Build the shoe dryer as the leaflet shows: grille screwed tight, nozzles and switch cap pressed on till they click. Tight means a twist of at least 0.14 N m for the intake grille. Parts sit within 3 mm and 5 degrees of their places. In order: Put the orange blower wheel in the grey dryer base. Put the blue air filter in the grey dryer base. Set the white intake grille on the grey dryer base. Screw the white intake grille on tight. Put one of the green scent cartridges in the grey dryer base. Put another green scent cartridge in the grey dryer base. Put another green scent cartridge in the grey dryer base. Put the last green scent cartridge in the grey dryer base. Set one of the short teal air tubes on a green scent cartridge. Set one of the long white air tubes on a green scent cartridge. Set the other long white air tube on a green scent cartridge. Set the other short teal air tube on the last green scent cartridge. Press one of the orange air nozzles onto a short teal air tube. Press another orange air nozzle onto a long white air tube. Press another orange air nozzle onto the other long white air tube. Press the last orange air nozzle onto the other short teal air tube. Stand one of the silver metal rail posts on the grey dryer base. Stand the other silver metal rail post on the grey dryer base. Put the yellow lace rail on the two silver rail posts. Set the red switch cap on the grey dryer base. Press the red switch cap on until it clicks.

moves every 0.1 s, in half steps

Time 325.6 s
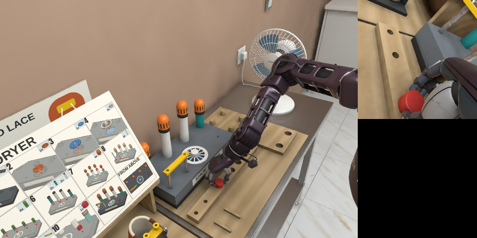C535 R521688419500600500401500488026t513520604i520558605m505558605r492534551l482533546e584606462

Rr499500498
R500488500t501514497i499492498r500500498l500501498
R501468504500502500500r500501498
R504452526500510500500t501515497m500493498l500501498e522464513
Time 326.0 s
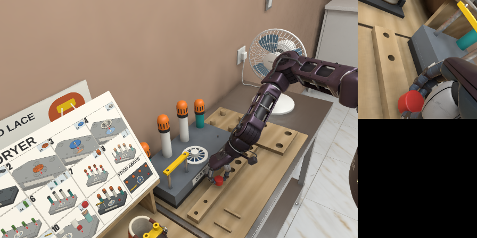C535 R521685420500600500401500489026t513520604i520558605m505558605r492534549l482534544e584604463

R506448558500522500500t501515496e539458519
R510452583500530500500t501516496r500501499l500501499e554464520
R512458593500534500500i499491498
R510466598500536500500t501517495m500492497r500501499
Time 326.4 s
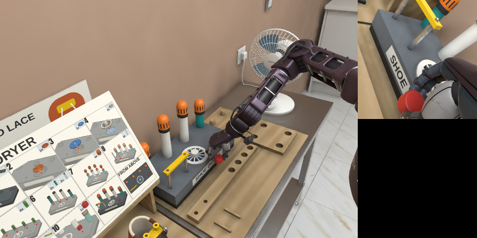C535 R523674439499600499401499512025t513520604i520558605m505558605r492535547l482535543e595597467

R510474596502536500500
R510478596502534500500
R510480598502536500500
R510482596502536500500
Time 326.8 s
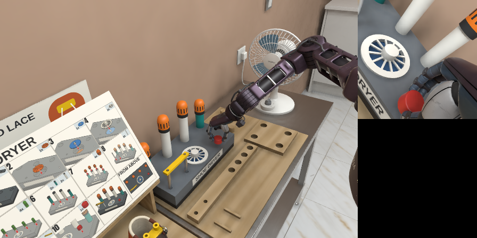C535 R525669460500600500408500538025t513520604i520558605m505558605r492536547l482535543e604595469

R509486592500534500500
R508500568500526500500
R505520534
R501524508502504500500
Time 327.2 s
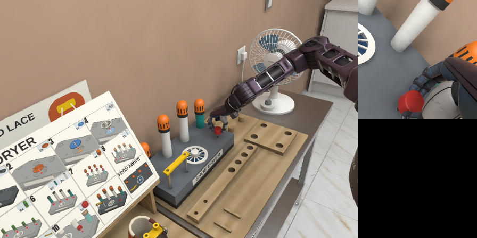C535 R526671473500600499414500552025t513520604i520558605m505558605r492536547l482535543e607595469

R500514498
hold
hold
R502504498502500498500
R501508496504500497500
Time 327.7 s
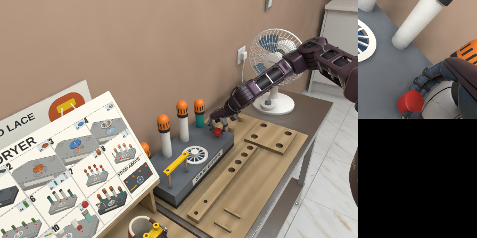C535 R527673473500600500415500552025t513520604i520558605m505558605r492536547l482535543e605596469

R499510496
R499510496
R500510498
R502510498
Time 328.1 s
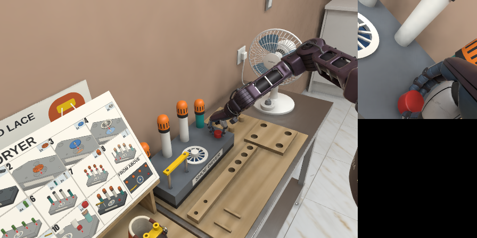C535 R526675473501600501415500552025t513520604i520557605m505558605r492536547l482535543e604597469

R502508498
hold
hold
Rt501513497i499493498m500494498
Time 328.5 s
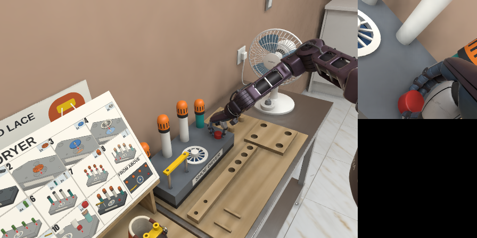C535 R527676472501600501415500552025t513520604i520557605m505558605r492536547l482535543e604598469

Rt500504499i500498499m500498499
Rt500499500i500501500m500501500
Rt500497500i500503500m500503500
Rt500495500i500505500m500505500
Rt500494500i500507500m500506500r500500503l500499503
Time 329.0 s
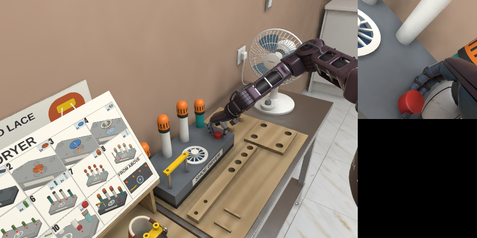C535 R527676473501600501415500552032t512517604i520561605m505561605r492536547l482535543e604598469

R500498498t500497500i500505500m500504500r500499503
Ri499502500r500498506l501498505
Rr500500503l500500503
Rr500500503
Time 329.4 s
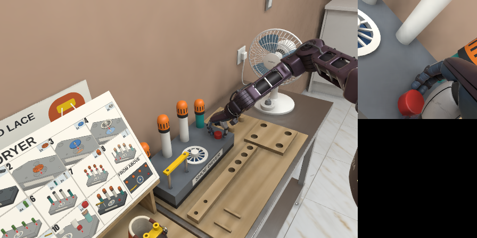C535 R527676473501600501415500552039t512514604i520565605m505565605r492534552l482533547e604598469

Rr500500502l500500501
Rl500500501
R500496498r500500502
R502478498l500500501
R505464495r500500501l501499501
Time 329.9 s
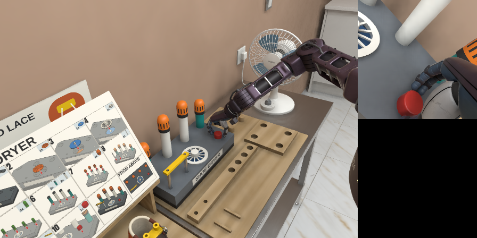C535 R527675473501600501415500552039t512514604i520565605m505565605r492534555l481534549e605597469

R520474485498500500500l501499501
R533492477
R526508482498500500500
R511516490
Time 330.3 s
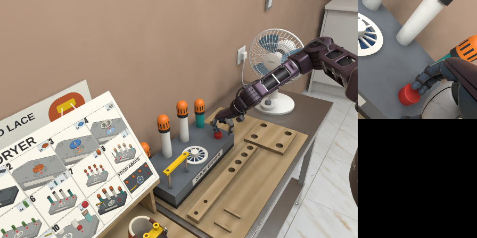C535 R532672470500600500415500552039t512514604i520565605m505565605r492534555l482533550e610597469

R501518496
R500520498
R502520498i501500500
R502518498i501501501m500501501
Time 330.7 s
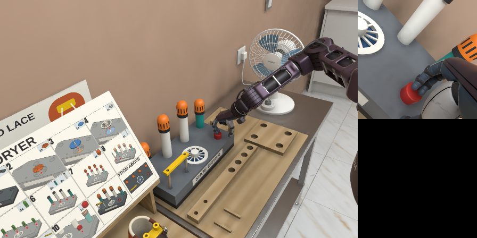C535 R532673469499600501415498552038t512514604i519565605m505564604r492534555l482533550e610597469

R502506498
R502496498m500501502
R500486498
R500478498
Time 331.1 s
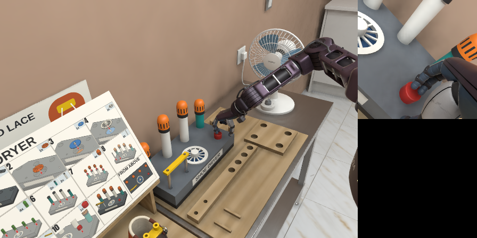C535 R532672469500600500415500552039t512514604i520565606m505565606r492534555l482533550e611597469

R499482496
Rm500500499
hold
hold
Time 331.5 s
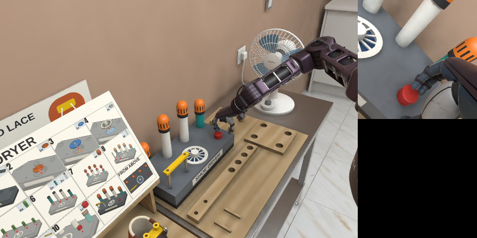C535 R532669469500600500415500552039t512514604i520565606m505565606r492534555l482533550e612596469

hold
R502500498
R507494491500496500500t500489500i500510500m500510500
R517484479500490500500
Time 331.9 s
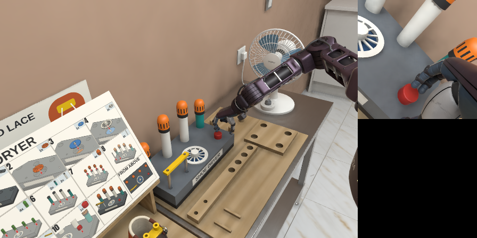C535 R533669468501600500414501550049t512509604i520570606m505570605r492534555l482533550e612596469

R529472465500484502500
R543462451500478502500
R552456440500474500500
R555454435500472498500
